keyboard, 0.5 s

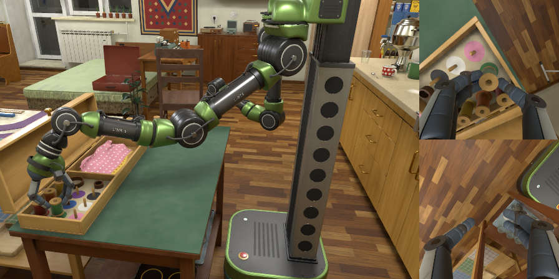R 2 661 1684, 0 100 1, 56 1 -83, 50, tips 0 -34 146, 12 32 147, -12 33 147. L -427 534 733, 1 100 0, -74 0 -67, 23, tips 0 22 145, 12 -20 147, -12 -17 146. Base. Camera 1371, 1 42 91, 100 -1 0

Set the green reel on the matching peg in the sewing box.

L> f7 x15
